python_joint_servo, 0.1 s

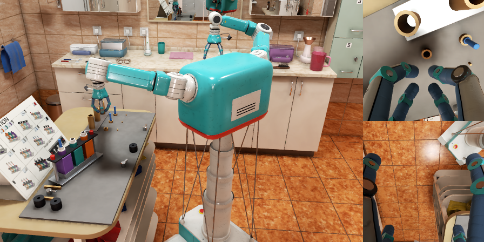R joints 86 77 -54 112 -69 105 149, 391 -300 319, 0 0 -100, 0 100 0, 126, tips 0 -73 123, 72 0 123, 0 72 123, -72 0 123. L joints 91 74 -102 89 -74 70 6, 492 408 131, -1 1 -100, 93 -38 -1, 22, tips 0 18 123, 18 0 123, 0 -18 123, -18 0 123. Torso joints 494. Base. Camera -944 1054 868, 68 -56 -47, -64 -77 0
right.servo_j([1.497, 1.337, -0.950, 1.955, -1.213, 1.839, 2.597])
right.gripper.move(0.126)
right.move_thumb(0.000, -0.073, 0.123)
right.move_index(0.072, 0.000, 0.123)
right.move_middle(0.000, 0.072, 0.123)
right.move_ring(-0.072, 0.000, 0.123)
left.servo_j([1.585, 1.285, -1.776, 1.550, -1.298, 1.229, 0.108])
left.gripper.move(0.022)
left.move_thumb(0.000, 0.018, 0.123)
left.move_index(0.018, 0.000, 0.123)
left.move_middle(0.000, -0.018, 0.123)
left.move_ring(-0.018, 0.000, 0.123)
torso.move(0.494)
base.move(0.000, 0.000, 0.000)

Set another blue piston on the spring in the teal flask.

right.servo_j([1.498, 1.336, -0.950, 1.955, -1.211, 1.840, 2.598])
left.servo_j([1.578, 1.111, -1.774, 1.413, -1.282, 1.215, 0.143])
left.move_thumb(0.000, 0.018, 0.124)
